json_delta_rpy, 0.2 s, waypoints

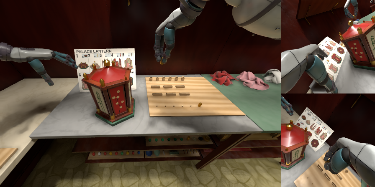R 687 -110 296, -1 1 -100, 94 34 0, 6, tips 22 43 153, 34 69 154, 9 71 154. L 725 395 206, 25 -24 -94, -66 66 -35, 119, tips 22 14 152, 30 -130 154, 6 -130 154. Base. Head -1 39. Camera 265 -2 433, 78 -2 -63, -2 -100 0

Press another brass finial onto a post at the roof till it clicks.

{"right": {"position": {"x": 6.1, "y": 47.2, "z": 24.3}, "rotation": {"roll": 0.0, "pitch": -0.2, "yaw": 0.0}, "grip": 0.00, "thumb": {"thumb_x": 0.6, "thumb_y": 14.5, "thumb_z": -4.9}, "index": {"index_x": -1.4, "index_y": -5.8, "index_z": -2.1}, "middle": {"middle_x": -0.4, "middle_y": -7.6, "middle_z": -3.3}}, "left": {"position": {"x": 0.1, "y": -0.1, "z": 0.1}, "rotation": {"roll": -0.1, "pitch": 0.1, "yaw": 0.0}}}
